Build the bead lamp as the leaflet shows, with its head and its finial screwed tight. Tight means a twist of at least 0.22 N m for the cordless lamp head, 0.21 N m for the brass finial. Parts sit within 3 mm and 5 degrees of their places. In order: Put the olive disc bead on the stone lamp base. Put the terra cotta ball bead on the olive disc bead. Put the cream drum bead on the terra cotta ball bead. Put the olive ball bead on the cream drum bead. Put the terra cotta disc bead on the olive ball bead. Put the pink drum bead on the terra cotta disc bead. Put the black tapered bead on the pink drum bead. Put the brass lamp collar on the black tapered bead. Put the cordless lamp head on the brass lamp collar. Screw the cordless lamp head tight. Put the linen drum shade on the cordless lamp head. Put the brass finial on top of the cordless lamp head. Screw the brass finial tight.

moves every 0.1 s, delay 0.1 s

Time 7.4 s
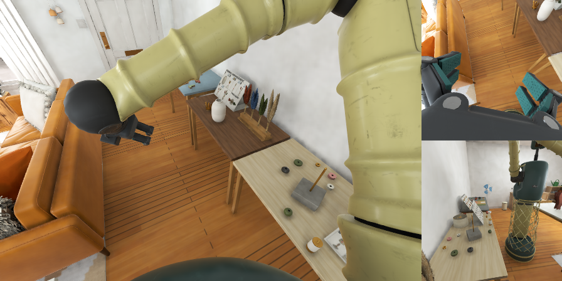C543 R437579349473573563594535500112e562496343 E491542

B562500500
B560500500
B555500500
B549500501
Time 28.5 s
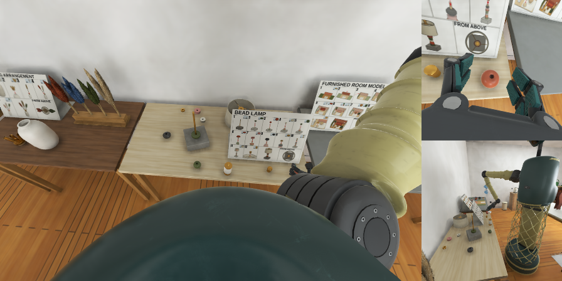C555 R617704349526566570594500466078e641562354 E470555

R500500500500501500500
hold
hold
R501504503
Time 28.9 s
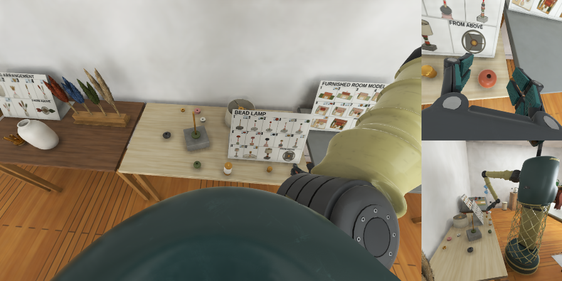C555 R618705349526566570594500465078e641562354 E470555

R503510506
R504516508
R505520509
R504521507
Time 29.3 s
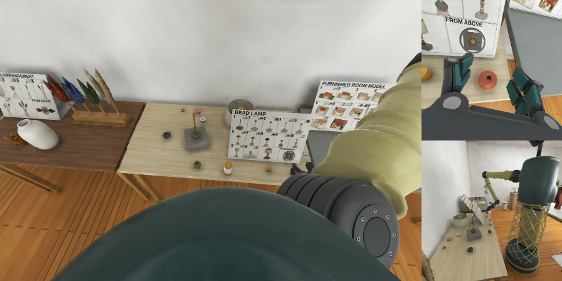C555 R620709351527566570594500465078e644565351 E470555

R502519504
R500516501
R500514499
R500509499
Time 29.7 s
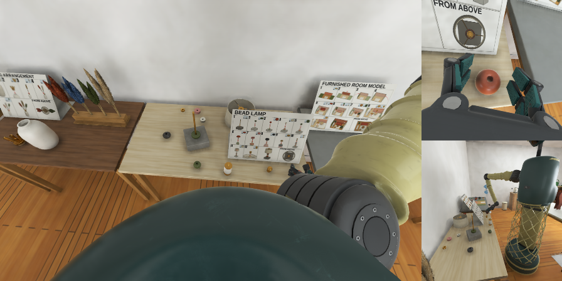C555 R621718353527566570593500464078e652574341 E470555

hold
hold
hold
hold
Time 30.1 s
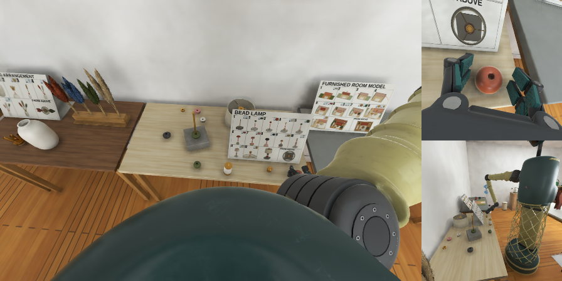C555 R621720353527566570594500465078e652574340 E470555

hold
R499499499
hold
R499499500
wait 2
R499499500500500500468
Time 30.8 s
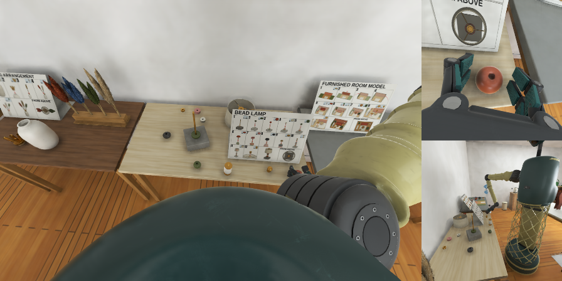C555 R621720353527566570594500465078e652574340 E470555

R499499501
hold
hold
hold
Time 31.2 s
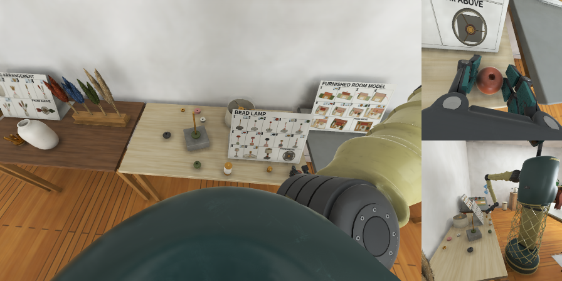C555 R621719353526566570594500465052e652574340 E470555

hold
R499500500500500500493
R499500500500500500504
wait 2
R498491500
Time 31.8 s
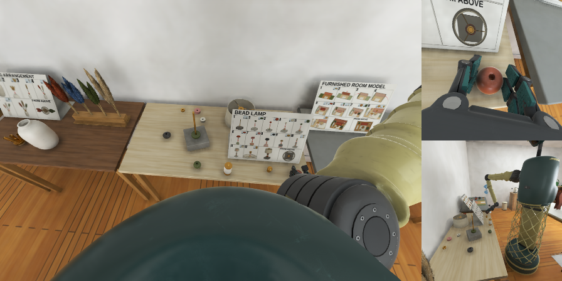C555 R620719354527566570594500465052e652574340 E470555

R495483501500499500500
R488479504500498499500
R479478507500497499500
R468478510500495500500
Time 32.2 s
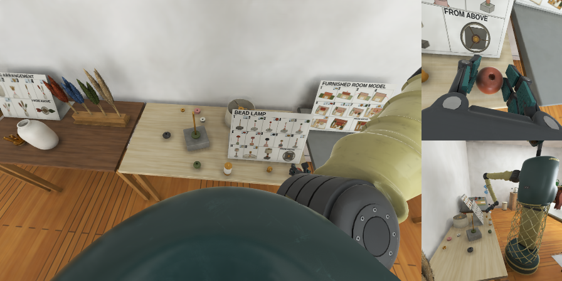C556 R617713354525566571594500467052e647569346 E470555

R458478513501493500500
R450477517501492500500
R445474519500491500500
R442473520500490500500e486488514
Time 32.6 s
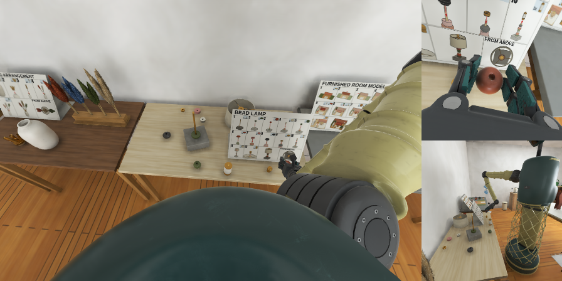C555 R595701362517566573598499478052e641562354 E470555

R441473520500490501500e486491512
R441473520500490501500e487490512
R441473520500490500500e485491514
R441473520500489500500e481490516
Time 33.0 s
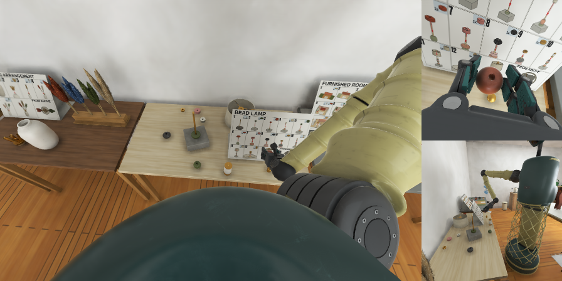C555 R572691370507566574600499491052e637559357 E470555

R441473520501489501500e475489520
R441473520501490501500e468484525
R441473520500490500500e463479526
R441473520500490500500e460476525
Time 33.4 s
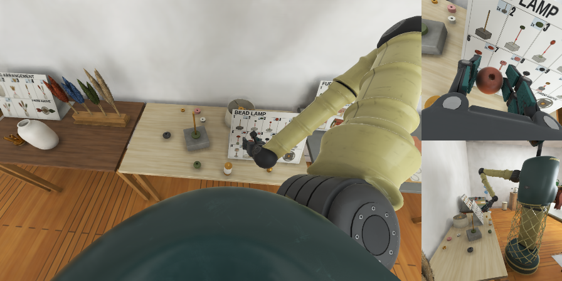C555 R547680378496566575600499506052e626554366 E470555

R440472519500490501500e458474522
R440472519500490501500e458472519
R441472520500489500500e458470515
R442472520500489500500e457468512
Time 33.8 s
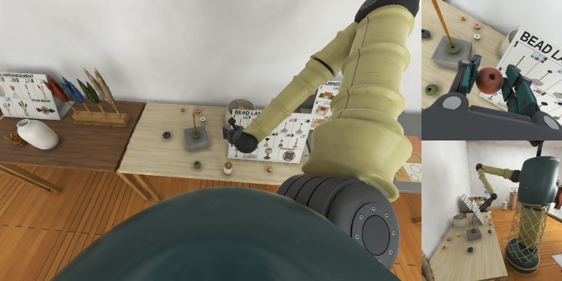C555 R521668387485566573598500521052e607543376 E470555

R442473520500490501500
R445474518500491501500
R450476516500492500500
R459480514500493500500
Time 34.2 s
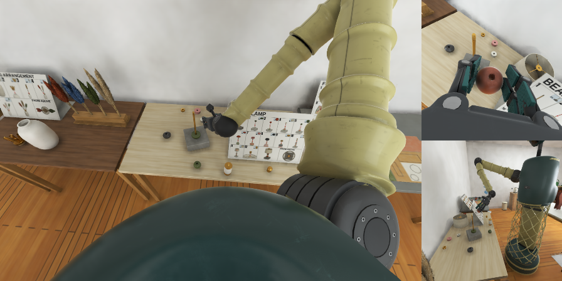C555 R497657395475566570594500534052e589531381 E470555

R466484512500494500500e478482500
R475488508500495501500e484487499
R484491505500497501500
R492494503
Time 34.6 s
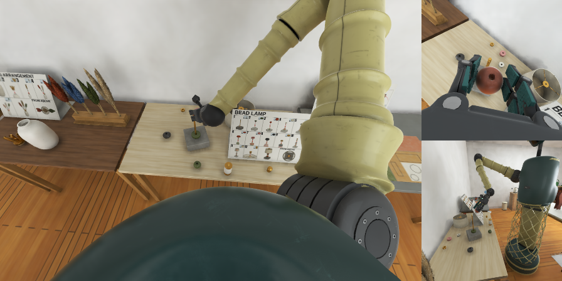C555 R483651399469566568591500542052e578523381 E470555

hold
hold
R500500499
hold
hold
